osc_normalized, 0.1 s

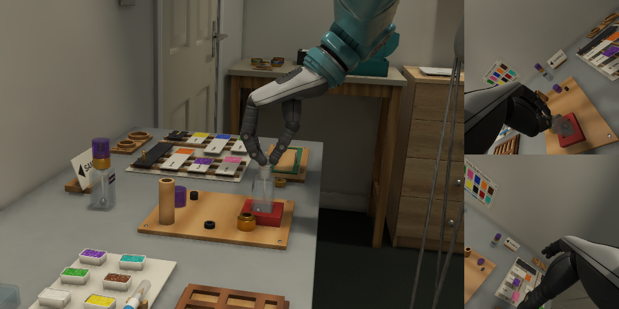R 469 -21 361, 0 0 -100, 100 0 0, 96, tips 15 -12 123, 21 106 124, 4 106 125. L 392 123 109, 6 8 -100, -92 -38 -9, 3, tips 15 -36 124, 24 -56 125, 6 -54 125. Camera 223 833 332, 29 -91 -29, -95 -31 4

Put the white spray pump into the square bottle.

[0.000, 0.000, 0.000, 0.000, 0.000, 0.000, -1.00, 0.000, 0.000, 0.000, 0.000, 0.000, 0.000, 0.000, 0.000, 0.000, 0.001, 0.000, -0.007, 0.000, 0.000, 0.000, 1.00, 0.000, 0.000, 0.000, 0.000, 0.000, 0.000, 0.000, 0.000, 0.000]
